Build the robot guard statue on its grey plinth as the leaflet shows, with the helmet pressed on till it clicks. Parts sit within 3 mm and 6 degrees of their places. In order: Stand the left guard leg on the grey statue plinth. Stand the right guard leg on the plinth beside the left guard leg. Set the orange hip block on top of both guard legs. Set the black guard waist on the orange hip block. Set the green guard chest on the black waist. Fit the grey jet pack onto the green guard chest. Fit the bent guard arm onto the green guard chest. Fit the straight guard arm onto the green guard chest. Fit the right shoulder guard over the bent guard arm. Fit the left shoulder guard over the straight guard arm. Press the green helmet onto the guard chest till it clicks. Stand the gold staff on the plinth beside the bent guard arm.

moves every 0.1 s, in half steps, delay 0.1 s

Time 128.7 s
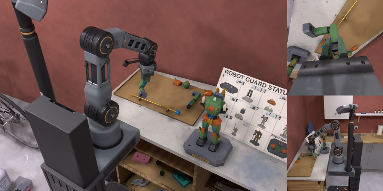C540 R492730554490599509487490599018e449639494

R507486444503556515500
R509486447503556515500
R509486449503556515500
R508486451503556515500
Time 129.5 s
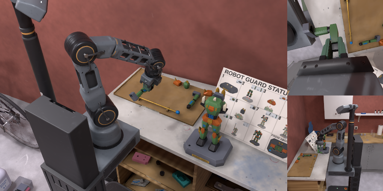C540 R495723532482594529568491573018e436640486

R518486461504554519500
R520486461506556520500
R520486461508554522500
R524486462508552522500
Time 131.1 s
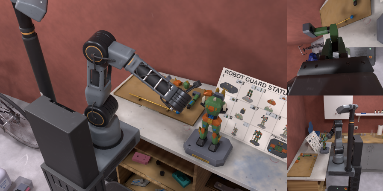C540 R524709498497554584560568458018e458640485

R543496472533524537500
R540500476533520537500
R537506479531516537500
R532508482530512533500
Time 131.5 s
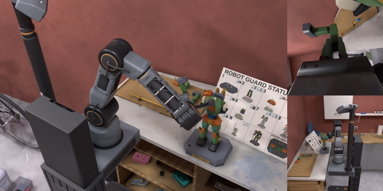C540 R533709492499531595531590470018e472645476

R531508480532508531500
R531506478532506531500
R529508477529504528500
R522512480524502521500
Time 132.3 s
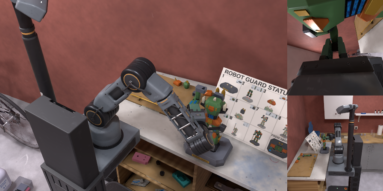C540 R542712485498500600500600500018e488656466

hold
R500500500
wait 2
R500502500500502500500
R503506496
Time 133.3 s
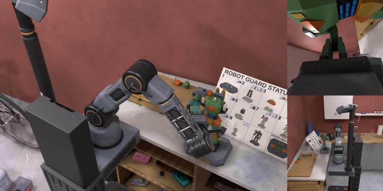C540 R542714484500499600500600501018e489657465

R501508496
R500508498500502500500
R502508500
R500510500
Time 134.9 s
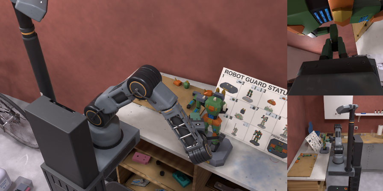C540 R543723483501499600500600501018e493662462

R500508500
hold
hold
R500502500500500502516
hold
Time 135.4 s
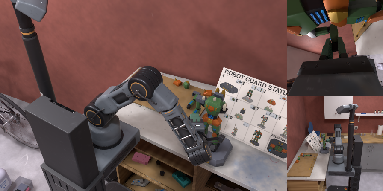C540 R543724483501499600500600501018e494662462

hold
hold
hold
hold
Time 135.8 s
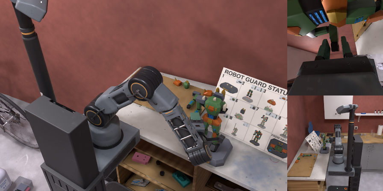C540 R543725483501499600499600501034e494662462

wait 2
R504500491500502498500
R506500479498504498500
R512502462499506496500
R514500452497508495500
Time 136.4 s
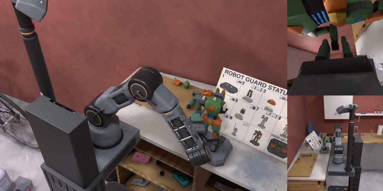C540 R544725480503500600501600500034e494664460

R502486462485510495500
R485470483470508498500
R469456510460502498500
R461450529458498497503
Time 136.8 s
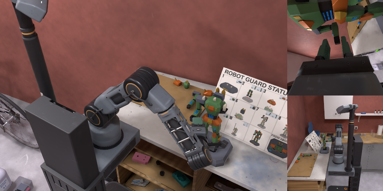C540 R543721474509515598503599485034e485655463

R458444536458494493500
R455442538459492491500
R456446546455486491500
R457454560451480490500
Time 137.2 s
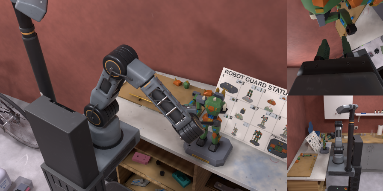C540 R533709482507545589509588454037e465643478

R464474574451474492500
R473494580453468492500
R487514583455464493500
R499530585458462493500
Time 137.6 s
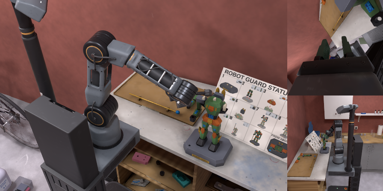C540 R526705499495575566527565429037e452639488

R510542588463462492500
R523550584465464491500
R532554580469468490500
R536558581471470490500
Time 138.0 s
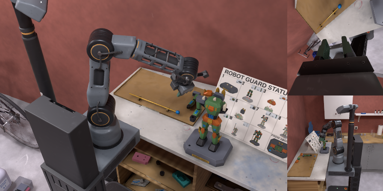C540 R529714517485591539551541424037e460640492

R539562578473472490500
R540566574476474489500
R539572567478476489500
R536578563478478489500
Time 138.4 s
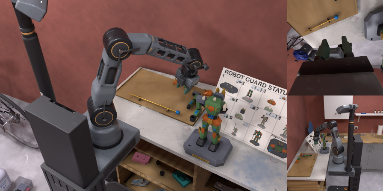C540 R538728534487598517569521431037e474645501

R532586554479482492500
R526594544483484494500
R523596537483484494500
R517592534485486495500
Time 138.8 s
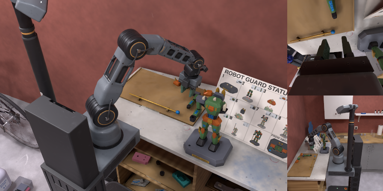C540 R544746545491600500579507439037e486655513

R513578525488490498500
R509564516492492500500
R505546507
R500528502
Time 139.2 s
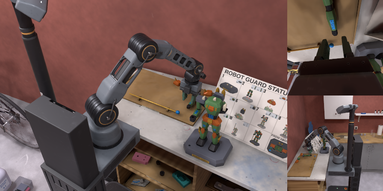C540 R547762550493599491584501445037e493663519

R500512500
hold
R500500498
hold
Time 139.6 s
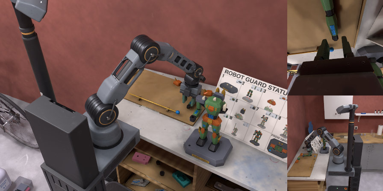C540 R547764550493599491584501445037e494663520

hold
hold
R500506500498500500500
R500512500
R500524500
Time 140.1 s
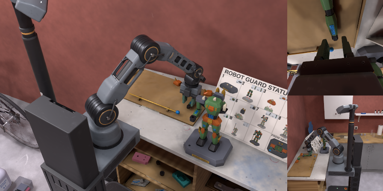C540 R547765550493599490583500445037e494664520

R500532500
R498536498
R498532498498500500500
R498522500
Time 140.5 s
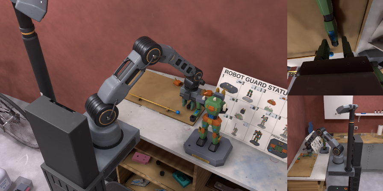C540 R547772550493599490583500445037e497668522

R500512500
R500506500
hold
R500500500
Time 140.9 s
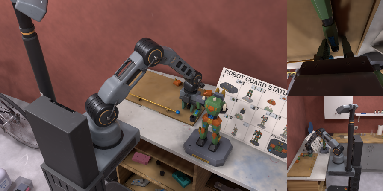C540 R547774550493599489583500445037e497669522

R500500500500500500471
hold
hold
hold
hold
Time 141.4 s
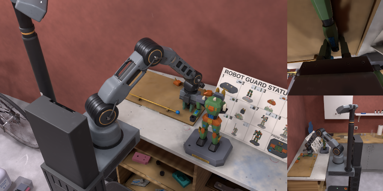C540 R547774550493599489583500445021e497669522

hold
hold
hold
R500490500
R500478500
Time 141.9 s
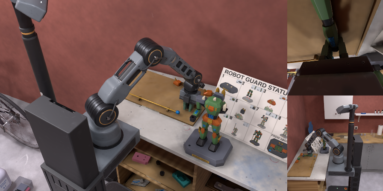C540 R547774550493599489583500445020e497668522

R500458500
R503438496
R511418488504504499500
R517406479507506497500
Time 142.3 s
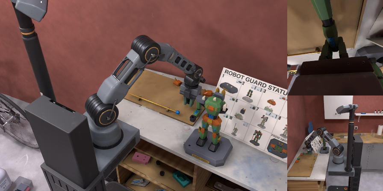C540 R548761549493599490583500444020e493662518

R520402473509508496500
R522402472509508496500
R523404470509506496500
R525404468509506496500
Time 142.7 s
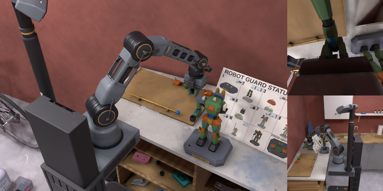C540 R552740542496600497580501440020e486653510

R527404467511506494500
R531404468514506493500
R536410463519504490500
R543416460523502486500
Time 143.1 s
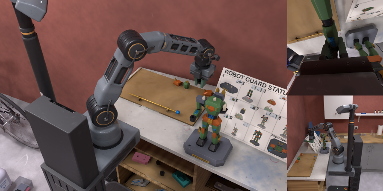C540 R559719535502600508578503437020e481649503

R553422454526500483500
R560430447529498477500
R564442440530498474500
R565450432528498471500
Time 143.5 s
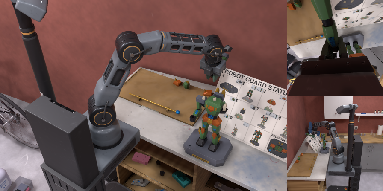C540 R571703523518594529579504439020e479647495

R564460426527500469500
R563470421525500468500
R558478416523500470500
R553484411521498470500
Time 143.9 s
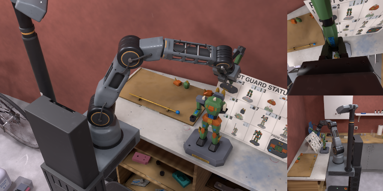C540 R584696506538580547580498440020e482648488

R542494407521498470500
R532502405521498470500
R516516405522498472500
R498532412523498476500
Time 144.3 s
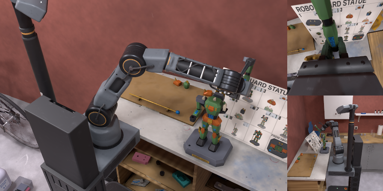C540 R591696486552561559580489441020e485651479

R477548426524498481500
R463560443528498485500
R455564460529498488500
R455564472531496488500
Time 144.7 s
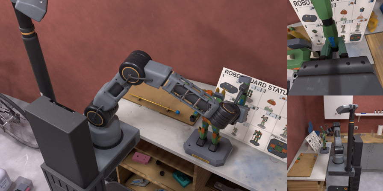C540 R584708472558540571579491439020e486654470

R460558486529496490500
R470552498526496491500
R481544512522494494500
R491538523515494497500
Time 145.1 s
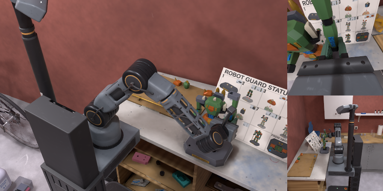C540 R578720471558521579581497441020e490658465

R497528522508494500500
R499518516504496501500
R500506508
hold
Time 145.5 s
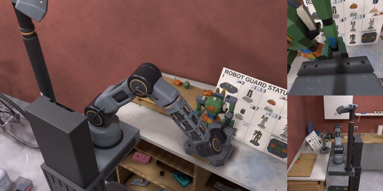C540 R577724474556518581582500443020e493661464

hold
R500500500
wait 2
R498502500
R498506502
R497508504
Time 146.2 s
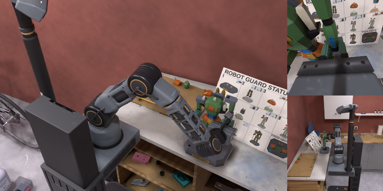C540 R577725475556518581582500443020e493661464

R497508504
R496508501
R496508501
R498508502
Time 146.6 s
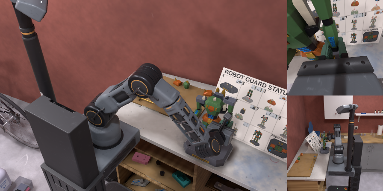C540 R577727475556518581582500443020e494661464

R500510502
R500510502
R498508502
R498508502
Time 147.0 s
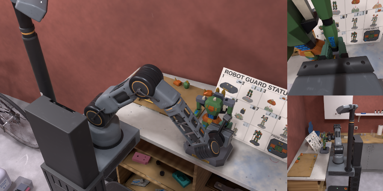C540 R576729476556518581582500443020e494662464

R500510500
R500512500
R500510500
R500510500
